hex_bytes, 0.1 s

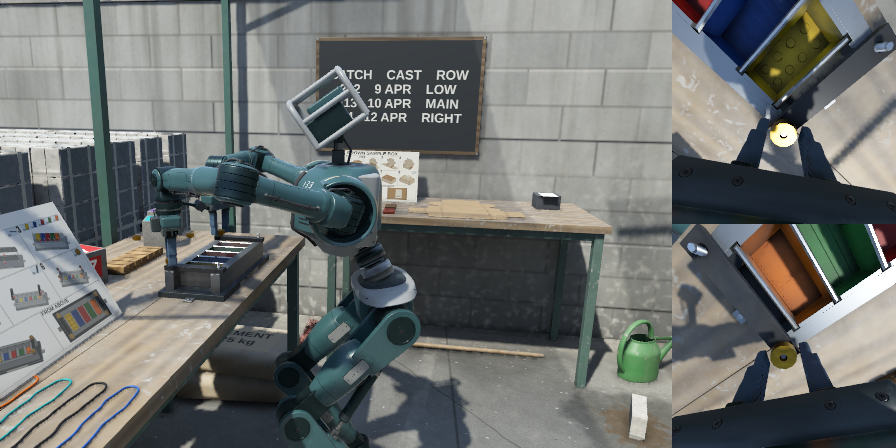R -370 377 1627, 0 100 1, -54 1 -84, 37. L -422 378 1295, 1 100 0, 41 0 -91, 37. Base. Camera 475, 0 21 98, 100 -2 0

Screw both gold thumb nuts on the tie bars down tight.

80080080080680454BA9280080080080680054CA92800800800
